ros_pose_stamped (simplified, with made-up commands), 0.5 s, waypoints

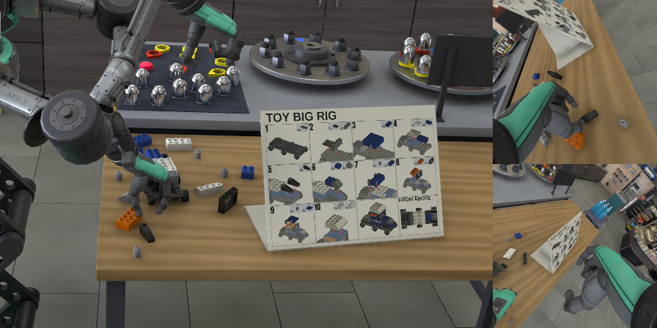R 500 -131 417, 0 0 -100, 96 29 0, 36, tips 15 12 112, 15 82 114, 6 43 74, -10 40 66, -21 39 59. L 394 -76 65, -4 -2 -100, -95 -32 5, 16, tips 15 -25 124, 15 -69 125, 6 -44 74, -10 -40 66, -22 -39 60. Base. Camera 344 -1588 969, 14 88 -46, 99 -12 8
right_pose: {position: {x: 0.5002, y: -0.1305, z: 0.4167}, orientation: {x: -0.595, y: -0.804, z: -0.001, w: 0.001}}
right_gripper: {position: 0.0362}
right_thumb: {thumb_x: 0.0155, thumb_y: 0.0115, thumb_z: 0.1122}
right_index: {index_x: 0.0152, index_y: 0.0819, index_z: 0.1135}
right_middle: {middle_x: 0.0060, middle_y: 0.0435, middle_z: 0.0743}
right_ring: {ring_x: -0.0097, ring_y: 0.0402, ring_z: 0.0659}
right_little: {little_x: -0.0212, little_y: 0.0390, little_z: 0.0593}
left_pose: {position: {x: 0.3942, y: -0.0762, z: 0.0655}, orientation: {x: 0.813, y: -0.582, z: -0.011, w: 0.022}}
left_gripper: {position: 0.0162}
left_thumb: {thumb_x: 0.0152, thumb_y: -0.0251, thumb_z: 0.1243}
left_index: {index_x: 0.0152, index_y: -0.0688, index_z: 0.1254}
left_middle: {middle_x: 0.0065, middle_y: -0.0438, middle_z: 0.0743}
left_ring: {ring_x: -0.0097, ring_y: -0.0401, ring_z: 0.0663}
left_little: {little_x: -0.0216, little_y: -0.0392, little_z: 0.0598}
base: {forward: 0.0000, left: 0.0000, turn_left: 0.000}

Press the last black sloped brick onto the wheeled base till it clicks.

right_pose: {position: {x: 0.4996, y: -0.1303, z: 0.4160}, orientation: {x: -0.595, y: -0.804, z: -0.002, w: -0.001}}
right_gripper: {position: 0.0367}
right_thumb: {thumb_x: 0.0154, thumb_y: 0.0115, thumb_z: 0.1122}
right_index: {index_x: 0.0153, index_y: 0.0825, index_z: 0.1132}
right_middle: {middle_x: 0.0061, middle_y: 0.0437, middle_z: 0.0734}
right_ring: {ring_x: -0.0098, ring_y: 0.0406, ring_z: 0.0657}
right_little: {little_x: -0.0208, little_y: 0.0386, little_z: 0.0588}
left_pose: {position: {x: 0.3925, y: -0.0765, z: 0.0606}, orientation: {x: 0.841, y: -0.541, z: 0.003, w: -0.002}}
left_thumb: {thumb_x: 0.0154, thumb_y: -0.0252, thumb_z: 0.1244}
left_index: {index_x: 0.0149, index_y: -0.0692, index_z: 0.1256}
left_middle: {middle_x: 0.0063, middle_y: -0.0440, middle_z: 0.0741}
left_ring: {ring_x: -0.0097, ring_y: -0.0402, ring_z: 0.0654}
left_little: {little_x: -0.0214, little_y: -0.0394, little_z: 0.0590}
base: {forward: 0.0000, left: -0.0005, turn_left: -0.001}
